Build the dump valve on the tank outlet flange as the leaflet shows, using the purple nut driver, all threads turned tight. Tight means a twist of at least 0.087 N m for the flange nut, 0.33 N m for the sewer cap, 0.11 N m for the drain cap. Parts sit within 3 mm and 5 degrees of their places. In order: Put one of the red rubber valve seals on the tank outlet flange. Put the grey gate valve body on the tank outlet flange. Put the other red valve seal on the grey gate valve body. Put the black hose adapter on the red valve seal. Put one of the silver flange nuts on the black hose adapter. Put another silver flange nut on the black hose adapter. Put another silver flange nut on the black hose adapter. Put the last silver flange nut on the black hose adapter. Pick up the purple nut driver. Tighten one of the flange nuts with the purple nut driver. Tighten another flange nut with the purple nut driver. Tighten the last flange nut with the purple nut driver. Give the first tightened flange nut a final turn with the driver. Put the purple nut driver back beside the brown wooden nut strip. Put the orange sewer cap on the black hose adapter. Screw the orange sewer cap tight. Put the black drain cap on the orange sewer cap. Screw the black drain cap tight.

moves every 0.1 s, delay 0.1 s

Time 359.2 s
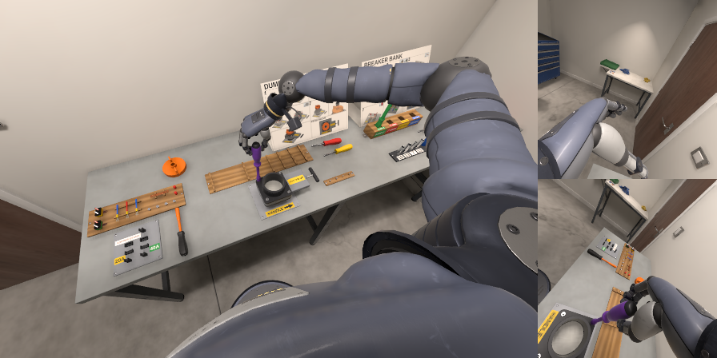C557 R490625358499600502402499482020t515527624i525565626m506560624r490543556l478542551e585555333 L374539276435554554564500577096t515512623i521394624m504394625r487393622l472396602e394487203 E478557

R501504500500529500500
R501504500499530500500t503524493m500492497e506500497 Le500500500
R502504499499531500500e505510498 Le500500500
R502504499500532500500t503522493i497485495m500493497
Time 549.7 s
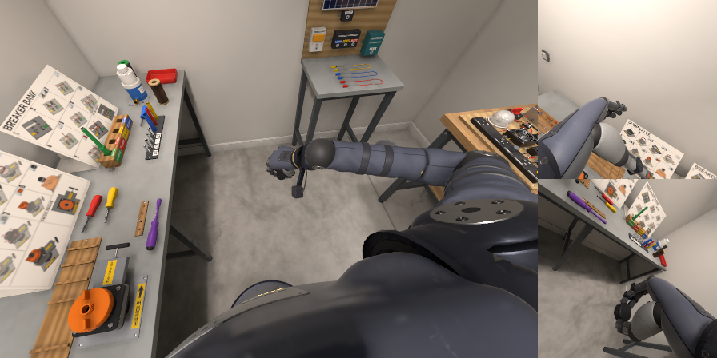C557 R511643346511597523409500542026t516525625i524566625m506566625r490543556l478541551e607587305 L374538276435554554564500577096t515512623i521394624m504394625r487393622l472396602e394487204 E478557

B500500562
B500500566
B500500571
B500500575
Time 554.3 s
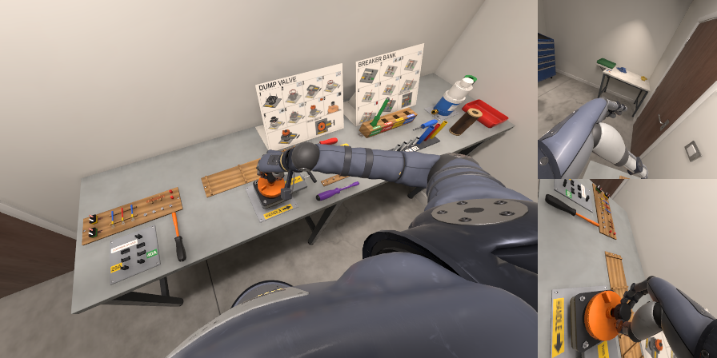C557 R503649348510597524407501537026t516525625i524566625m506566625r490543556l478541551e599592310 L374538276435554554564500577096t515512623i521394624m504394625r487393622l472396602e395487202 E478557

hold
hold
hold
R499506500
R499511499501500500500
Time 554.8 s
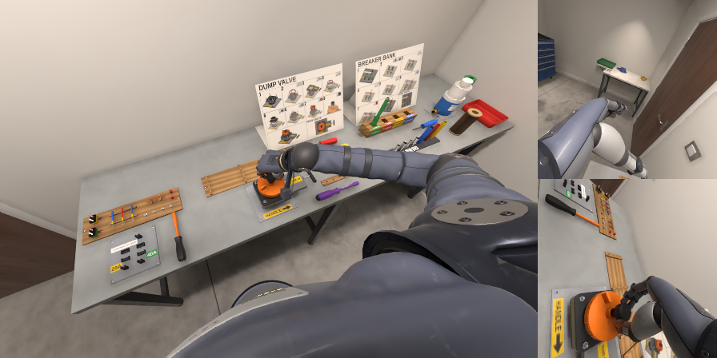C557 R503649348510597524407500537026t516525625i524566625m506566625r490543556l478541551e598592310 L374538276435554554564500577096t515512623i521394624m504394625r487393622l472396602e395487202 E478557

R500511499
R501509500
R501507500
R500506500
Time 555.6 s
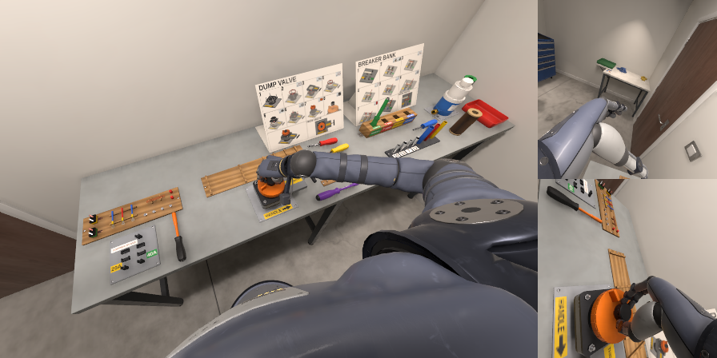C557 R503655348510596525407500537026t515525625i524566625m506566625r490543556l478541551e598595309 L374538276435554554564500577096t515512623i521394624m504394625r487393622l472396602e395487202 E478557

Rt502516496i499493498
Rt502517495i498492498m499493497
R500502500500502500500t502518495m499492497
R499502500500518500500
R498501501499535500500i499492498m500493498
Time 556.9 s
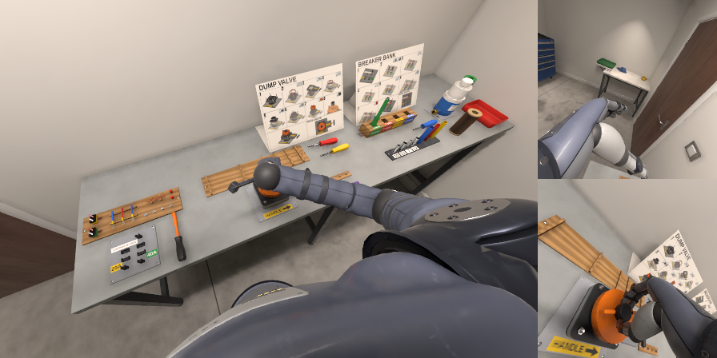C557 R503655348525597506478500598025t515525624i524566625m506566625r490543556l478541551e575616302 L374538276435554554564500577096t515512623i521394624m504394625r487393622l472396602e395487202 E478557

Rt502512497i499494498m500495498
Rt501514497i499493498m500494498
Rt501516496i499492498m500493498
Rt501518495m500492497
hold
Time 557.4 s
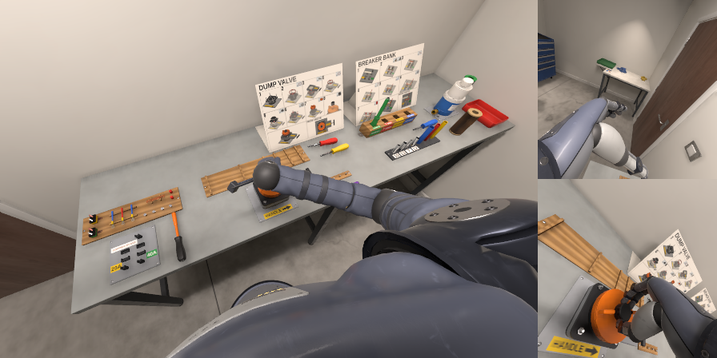C557 R503655348526597506478500598025t516525624i524566625m506566625r490543556l478541551e574616302 L374538276435554554564500577096t515512623i521394624m504394625r487393622l472396602e395487202 E478557

Ri498491498
R500500500
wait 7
Rt501517496i499492498
Rt500508498i499496499m500496499
Rt500499500i500501500m500501500
R500500500t500498500i500502500m500502500
Rt500498500i500503500m500503500
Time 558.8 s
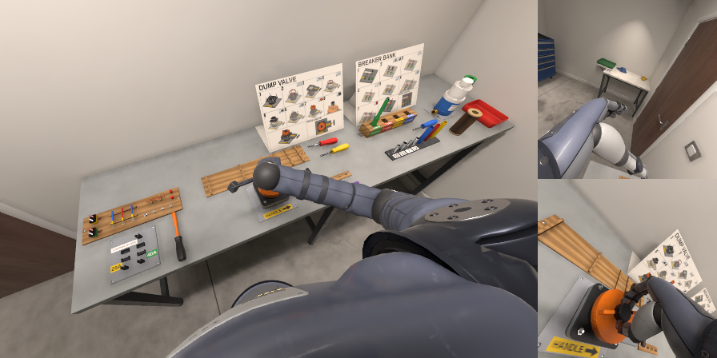C557 R503655348525597506478500598027t515524624i524567626m506566625r490543556l478541551e575616302 L374538276435554554564500577096t515512623i521394624m504394625r487393622l472396602e395487202 E478557

Rt500497500i500504500m500504500
Rt500495500i500507500m500506500r500498502l500499502
Rt500497500i500505500r500499504l501497503
Rr500497505l501498505
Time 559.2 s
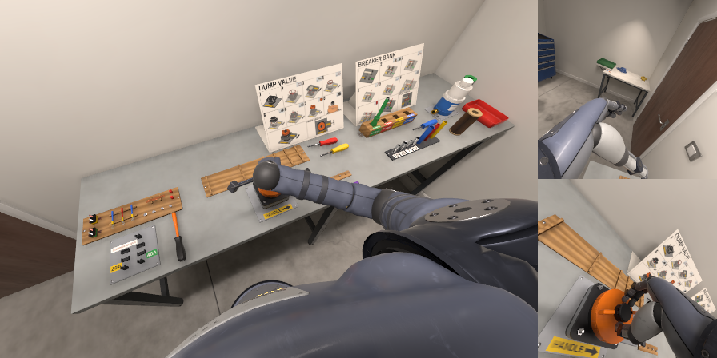C557 R503655348525597506478500598038t515519624i524573626m506572625r490542557l478541552e574616302 L374538276435554554564500577096t515512623i521394624m504394625r487393622l472396602e395487202 E478557

Rr500499506
Rl500499503
R500498500m501501500r500501503l500500502
R500495499r500500502l500500502
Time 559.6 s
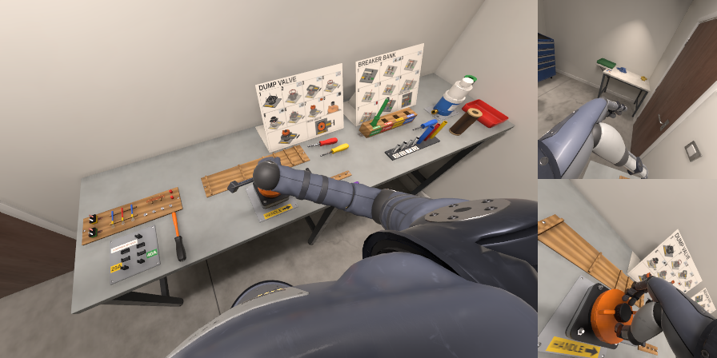C557 R503655348525597506478500598040t515519624i524575626m506574625r490540564l479538557e574616302 L374538276435554554564500577096t515512623i521394624m504394625r487393622l472396602e395487202 E478557

R499491499r500500502
R500489500l500500501
R500491500499497502500
R501495500498494506500
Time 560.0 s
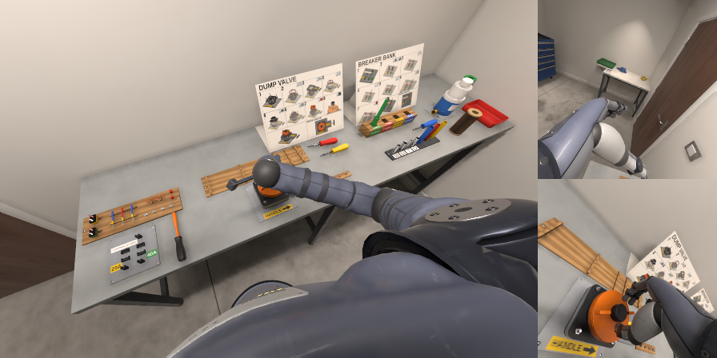C557 R502652348525597506478500598041t515519624i524575626m507575625r490540566l478539559e574616303 L374538276435554554564500577096t515512623i521394624m504394625r487393622l472396602e395487202 E478557

R503497501496489510500
R504498501495485514500
R503497501495485514500
R502497500496489511500
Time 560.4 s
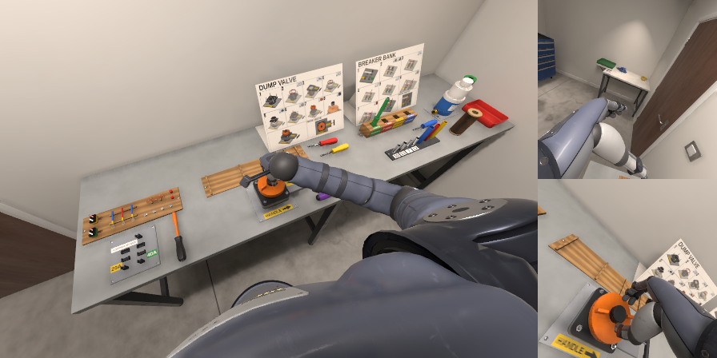C557 R503651348509600503461501592041t515519624i524575626m507575625r490540566l478539559e584612301 L374538276435554554564500577096t515512623i521394624m504394625r487393622l472396602e395487202 E478557

R501498500498494507500
R500500500
hold
hold
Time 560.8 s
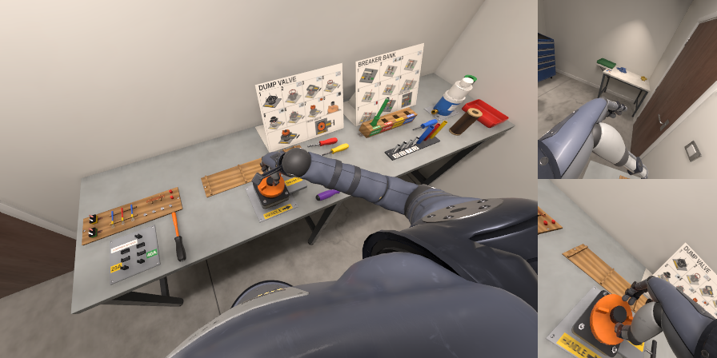C557 R503650348501600501454500589041t515519624i524575626m507575625r490540566l478539559e591609300 L374538276435554554564500577096t515512623i521394624m504394625r487393622l472396602e395487202 E478557

Rt500501500i500498500m500499500
Rt500509500i500489500m500491500
Rt500512500i500487500m500488500
Rt500512500i500493500m500488500
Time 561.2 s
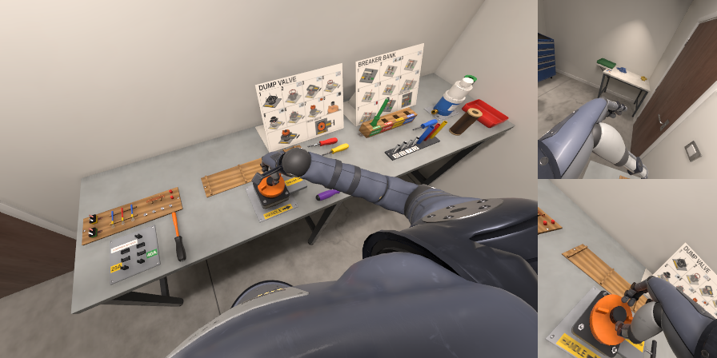C557 R503650348500600501454499589035t515521624i524571626m507572625r490540566l478539559e591609300 L374538276435554554564500577096t515512623i521394624m504394625r487393622l472396602e395487202 E478557

Rt500504500i500495499m500495500
Rt500503500m500497500
Rt500502499i499496499m499498499
R500500500499487500500t500508497i499495499m499495498r500500498l501501498
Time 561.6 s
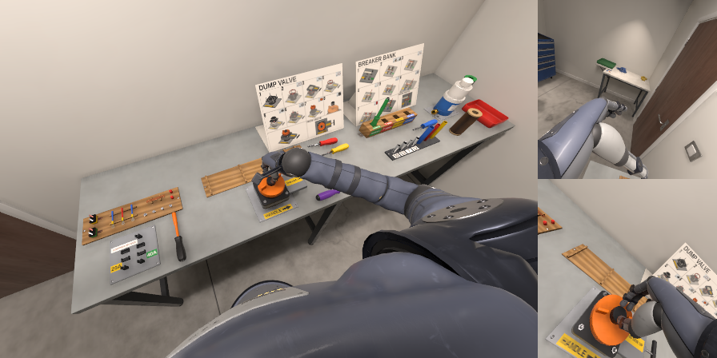C557 R503650348500600501454499589014t516532625i524561625m507561625r490540566l478539559e591609300 L374538276435554554564500577096t515512623i521394624m504394625r487393622l472396602e395487202 E478557

R500500500499467500500t500502499i499500500m500499499r499500500l501500500
R501500500500456500500t500505499i500499500m500498500r500500499l500500499
R501500500500454501500t500507498i500498499m500497499r500500497l500500498e517463522
R501500500500456501500l501500497
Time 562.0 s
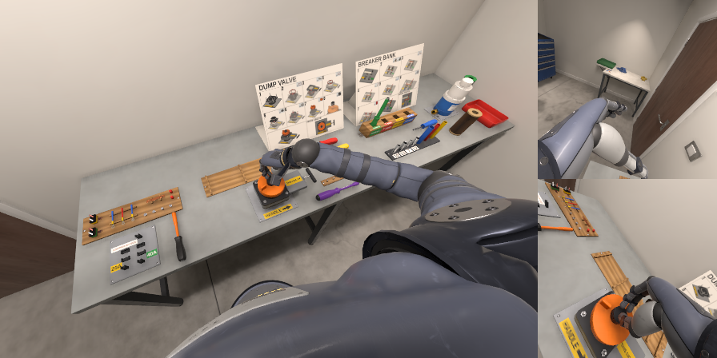C557 R503650348501600500424501565007t516536623i523559625m506558624r490540565l479539558e596601305 L374538276435554554564500577096t515512623i521394624m504394625r487393622l472396602e395487202 E478557

R501499501500458501500t499494502i501503501m500503501r500500502l500500502
R500500500499458501500r500500502
R499500501499456500500r500500502
R499500500499453500500r500500501
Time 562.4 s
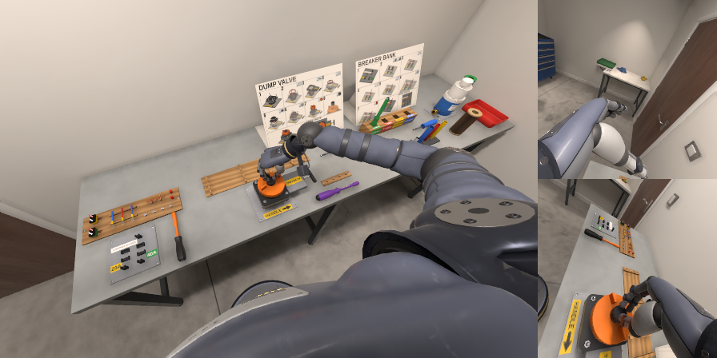C557 R503650348500600501400500507008t515536623i524559625m506559625r490540565l478539559e597591313 L374538276435554554564500577096t515512623i521394624m504394625r487393622l472396602e395487202 E478557

R500499500499451501500
R500500500500452501500r500500501
R500503500500467500500
R500507499
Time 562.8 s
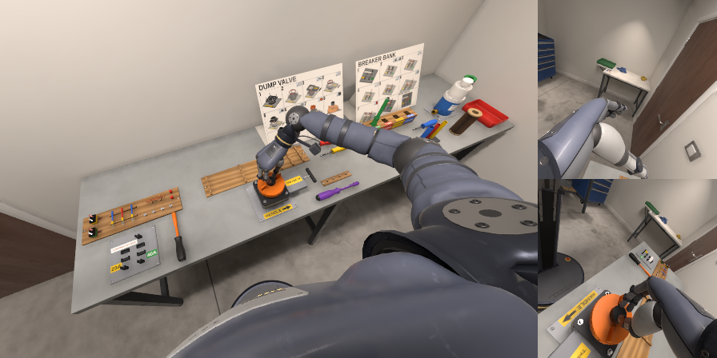C557 R503650348499600500423499436011t515533624i524560625m506560625r490540566l478539559e585592321 L374538276435554554564500577096t515512623i521394624m504394625r487393622l472396602e395487202 E478557

R500506499500514499500
R501504499500538499500
R502504499500549500500
R502504499500550501500t502501500
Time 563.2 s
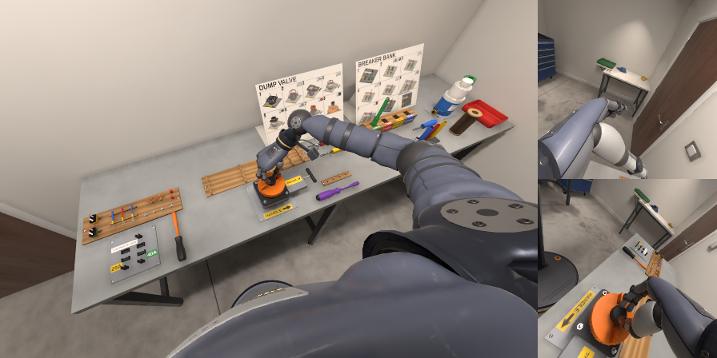C557 R503652348500600501408501462012t513533624i524560625m506560625r490540566l478539559e587592319 L374538276435554554564500577096t515512623i521394624m504394625r487393622l472396602e395487203 E478557

R501504498500549501500t503500501i499500500e525509474
R499504498499548501500i499499500e513528466
R498504498500549501500t504500501e499546456
R500504498500552500500e487550454
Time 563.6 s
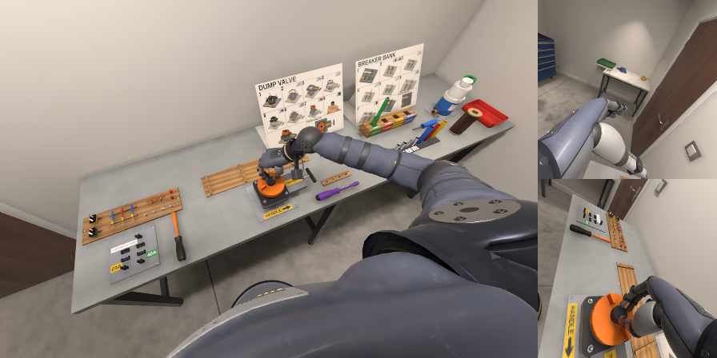C557 R502651348500600500405500530012t513533625i523561626m506560625r490540566l478539559e596597309 L374538276435554554564500577096t515512623i521394624m504394625r487393622l472396602e395487202 E478557

R501505499500555500500t505501500e477546458
R501505500501555500500
R500504500501555500500t504499500
R500504500500555500500
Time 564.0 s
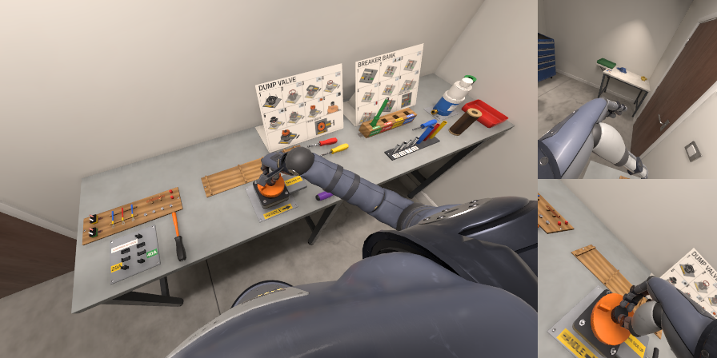C557 R503652348500600500445500583011t515534624i523561626m506560625r490540566l478539559e587616293 L374538276435554554564500577096t515512623i521394624m504394625r487393622l472396602e395487203 E478557

R499504500500554500500
R499504500501554499500i500499499e440521486
R499504500501554499500t502498500e442512496
R499504500500554499500e443505500
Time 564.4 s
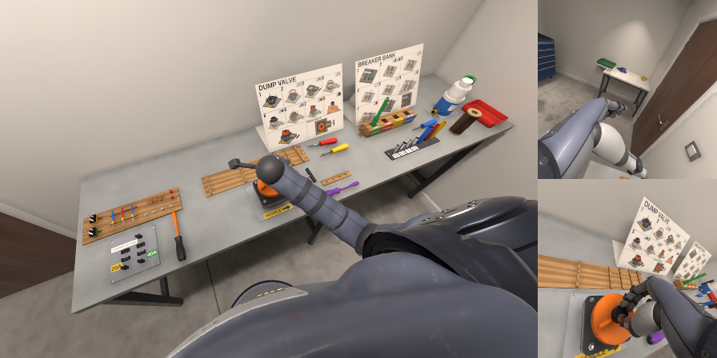C557 R503652348500600500529500596011t516535624i524561626m506560625r490540566l478539559e564628284 L374538276435554554564500577096t515512623i521394624m504394625r487393622l472396602e395487203 E478557

R499503500500544499500t502497501e452501500
R499503500501524499500t501497501i500499500
Rt500502500i500497500m500499500r500500499
Rt501506499i499495499m500497499r500500497l501500497
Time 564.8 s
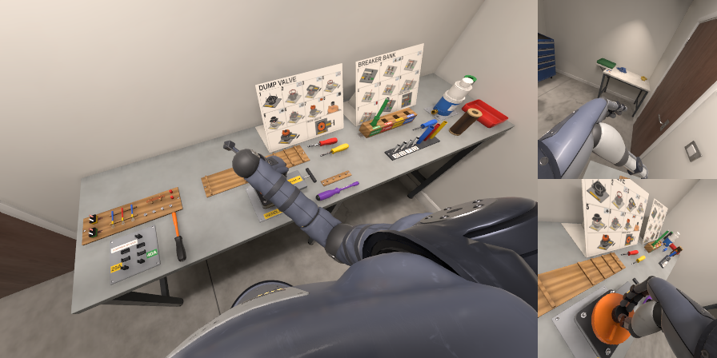C557 R503652348500600500571500570011t515535624i524562626m506560625r490540566l478539559e547629284 L374538276435554554564500577096t515512623i521394624m504394625r487393622l472396602e395487202 E478557

Rt501507498i499495498m500496498
R501501500500501500500t500504499i499496498m500499499r500500497
R500497500t500499500i499497499m500501501r500500497l501501498
R500494500500491500500t499493502i500499500m500504502r500500502l500500502
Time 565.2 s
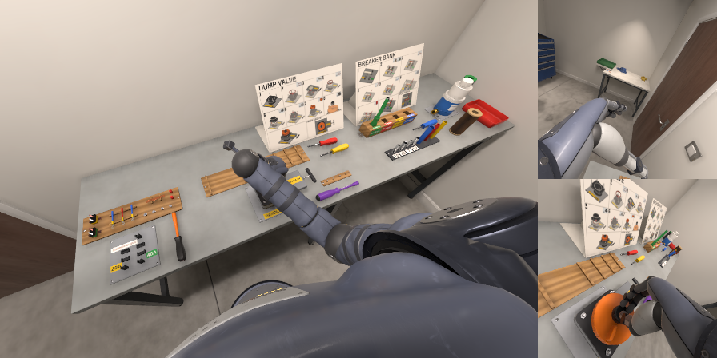C557 R503652348500600500572500570004t516540622i524561625m506557623r490540563l479539557e546629284 L374538276435554554564500577096t515512623i521394624m504394625r487393622l472396602e395487202 E478557

R500494500501470500500r500500502l500500502
R502497499501462500500l500499502
R502499499500476500500r500500502l500500502
hold
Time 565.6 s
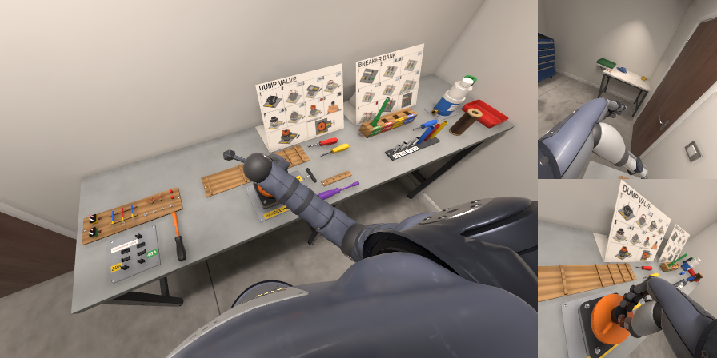C557 R503650348501600500541499591012t515534624i524560625m506560625r490540564l479539558e556629285 L374538276435554554564500577096t515512623i521394624m504394625r487393622l472396602e395487203 E478557

R499501501
hold
hold
hold
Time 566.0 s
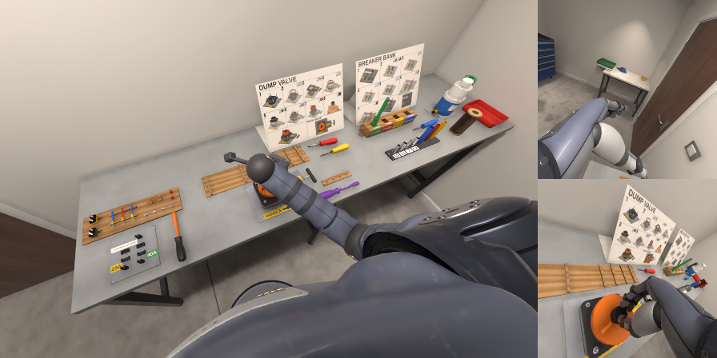C557 R503651348501600500538500592012t515533624i524560625m506560625r490540566l479539560e558628284 L374538276435554554564500577096t515512623i521394624m504394625r487393622l472396602e395487202 E478557

hold
hold
hold
hold
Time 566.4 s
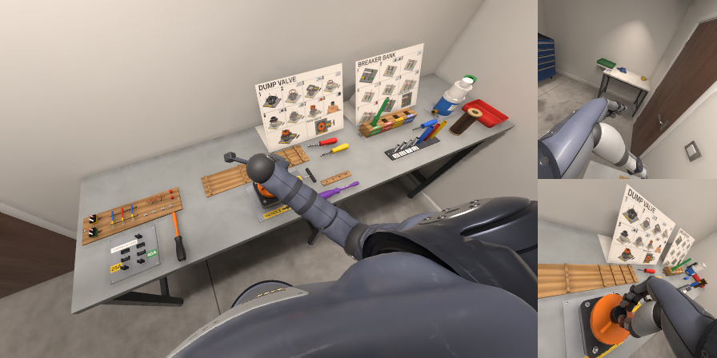C557 R503650348501600500539500592012t515533624i524560625m506560625r490540566l479539560e558628284 L374538276435554554564500577096t515512623i521394624m504394625r487393622l472396602e395487202 E478557

R500500500500478500500
R500500500500457501500
R502499500500448501500e560480512
R502499500500447501500
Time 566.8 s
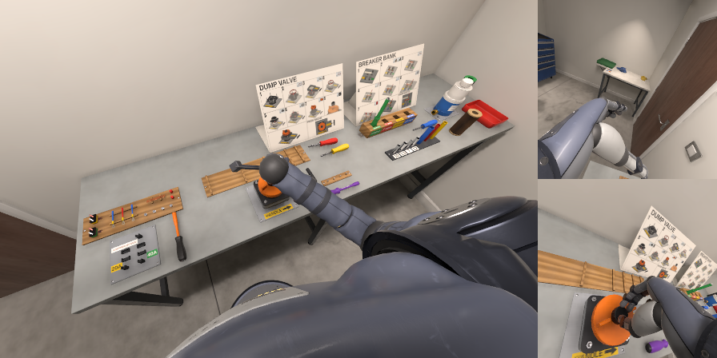C557 R503651348501600500500500600012t515533624i524560625m506560625r490540566l479539560e568626285 L374539276435554554564500577096t515512623i521394624m504394625r487393622l472396602e395487202 E478557

R501500500500446500500
R499500500500446501500
R499499500499447501500
R500499500499447501500
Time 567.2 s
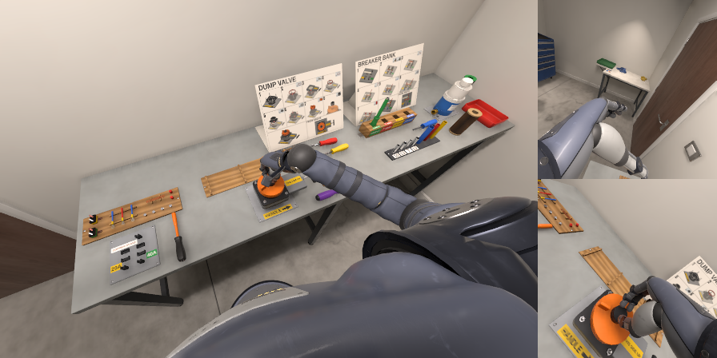C557 R502651348501600500437500577012t515533624i524560625m506560625r490540566l479539560e589614294 L374538276435554554564500577096t515512623i521394624m504394625r487393622l472396602e394487202 E478557

R501499500500448501500
R501499501500449501500e497480526
R500499501499449501500
R499499500499448501500
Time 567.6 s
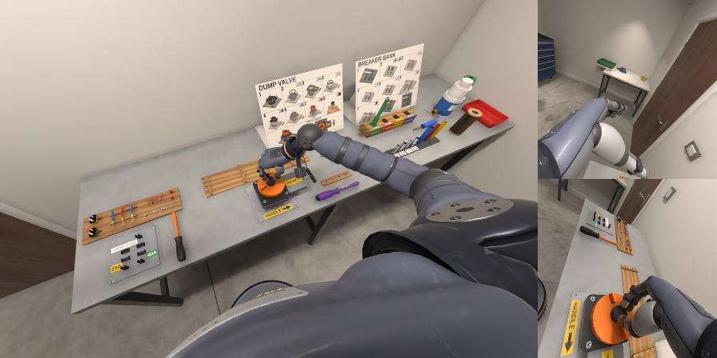C557 R503651348501600501400501503012t515533624i524560625m506560625r490540566l479539560e594601306 L374538276435554554564500577096t515512623i521394624m504394625r487393622l472396602e394487202 E478557

R499499500499447501500
R499499500499449501500
R499502500499466501500
R500507500500488500500
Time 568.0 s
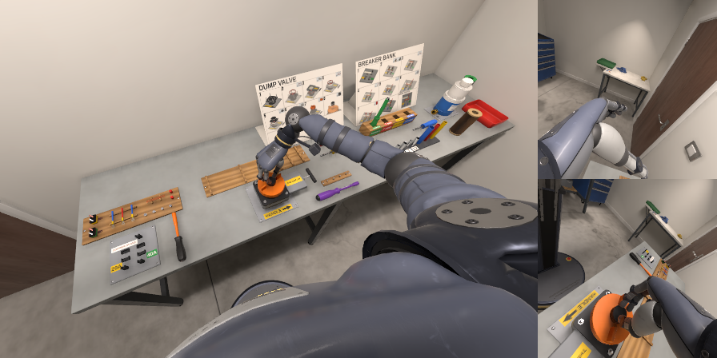C557 R503651348500600500419500441012t515533624i524560625m506560625r490540566l479539560e582599317 L374538276435554554564500577096t515512623i521394624m504394625r487393622l472396602e395487202 E478557

R501507499500516499500
R501504499500539499500
R502504499500551500500
R501504499500554500500
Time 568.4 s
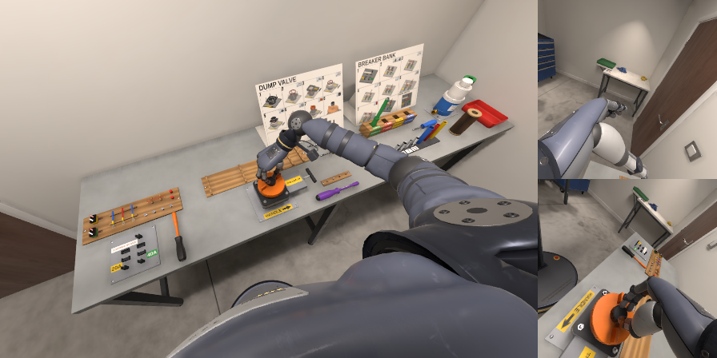C557 R502652348500600501407501463013t514532624i524559625m506560625r490540566l479539560e584600315 L374538276435554554564500577096t515512623i521394624m504394625r487393622l472396602e395487203 E478557

R500504500500553500500e522514469
R500504500500552500500e511523466
R500504500500552500500t501502500i500502501e500527466
R500503500500553500500m501500501e488531466
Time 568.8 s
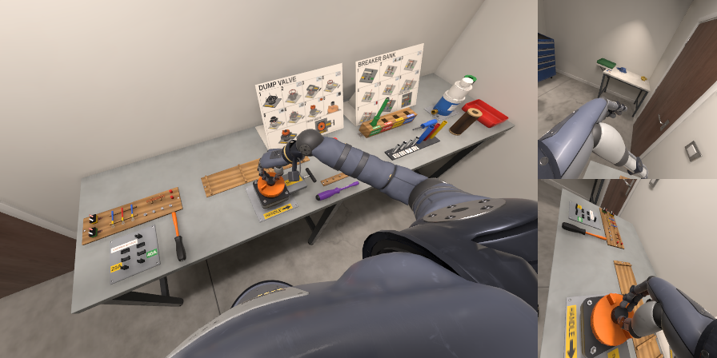C557 R503652348500600500407500538012t514532625i524559625m506560625r490540566l479539560e594605302 L374538276435554554564500577096t515512623i521394624m504394625r487393622l472396602e395487203 E478557

R500503500500554500500
R500503500500554500500t502503499i500503501
R500504500500554500500i500503501
R500504500500554500500i501503501
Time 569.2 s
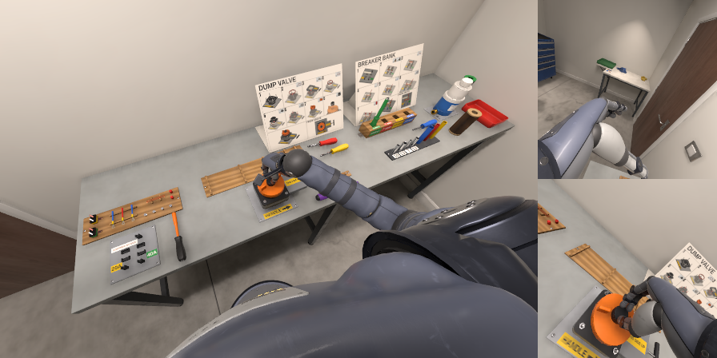C557 R503652348499600500460500592012t515532625i523559625m507560625r490540566l479539560e584619289 L374538276435554554564500577096t515512623i521394624m504394625r487393622l472396602e395487203 E478557

R500503500499555499500t501504499m500501500
R499504500499554499500i501503501e440515492
R499504500499554499500i500503501e443507500
R500504500500553499500t500501500i500504501e444503501
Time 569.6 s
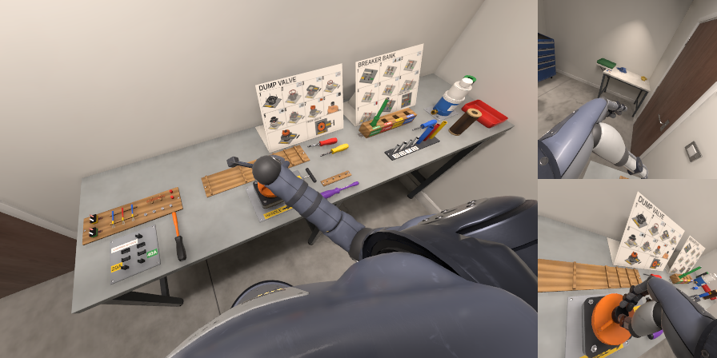C557 R503652349499600500536500593010t515535624i524560625m507561625r490540566l479539560e561629282 L374539276435554554564500577096t515512623i521394624m504394625r487393622l472396602e395487203 E478557

R501503500500537499500t500499500
R501503499m499500501
R501503500499504500500t500498501
R502503500499501500500
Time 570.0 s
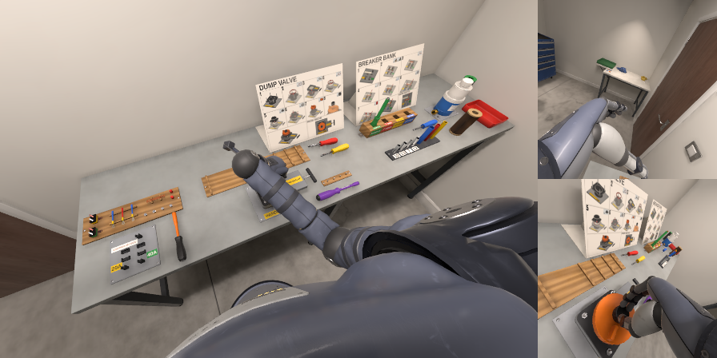C557 R503652348500600501571499570011t515534624i523561626m506560625r490540566l479539560e545629282 L374538276435554554564500577096t515512623i521394624m504394625r487393622l472396602e395487202 E478557

Rt500499500
Rm500501500
Rm501501500
R501500500i501502501
